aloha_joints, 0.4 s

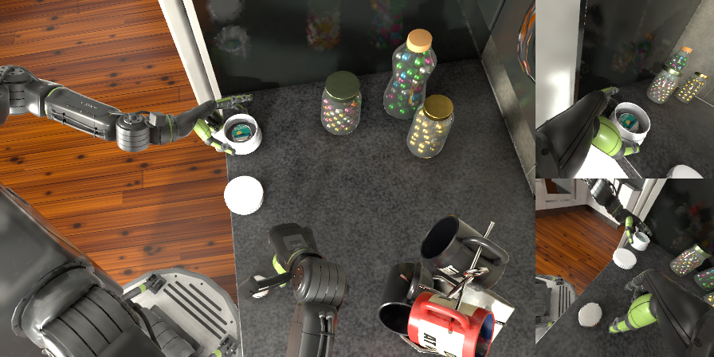R joints -18 67 14 126 94 -68 -23, 314 -280 37, -15 14 -98, 63 78 1, 47, tips 15 4 127, 15 90 128, 6 43 74, -10 40 66, -22 39 60. L joints 48 35 -82 112 -9 -47 138, 486 -30 22, 27 -80 -53, -96 -26 -8, 92, tips 15 -7 125, 25 -134 107, 6 -95 125, -10 -41 58, -21 -40 53. Torso joints 451. Camera 145 -502 942, 29 34 -90, 62 -78 -9
[0.841, 0.616, -1.428, 1.962, -0.165, -0.819, 2.401, 0.96, 0.015, -0.007, 0.125, 0.025, -0.134, 0.107, 0.006, -0.095, 0.125, -0.010, -0.041, 0.058, -0.021, -0.040, 0.053, -0.320, 1.165, 0.252, 2.190, 1.642, -1.186, -0.402, 0.49, 0.015, 0.004, 0.127, 0.015, 0.090, 0.128, 0.006, 0.043, 0.074, -0.010, 0.040, 0.066, -0.022, 0.039, 0.060, 0.451]

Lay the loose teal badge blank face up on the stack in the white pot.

[0.841, 0.616, -1.428, 1.962, -0.166, -0.820, 2.401, 0.81, 0.015, -0.024, 0.124, 0.025, -0.134, 0.107, 0.006, -0.078, 0.124, -0.010, -0.041, 0.059, -0.021, -0.040, 0.054, -0.320, 1.165, 0.253, 2.190, 1.642, -1.186, -0.402, 0.74, 0.015, -0.012, 0.123, 0.015, 0.105, 0.123, 0.006, 0.043, 0.075, -0.010, 0.040, 0.066, -0.021, 0.039, 0.060, 0.451]
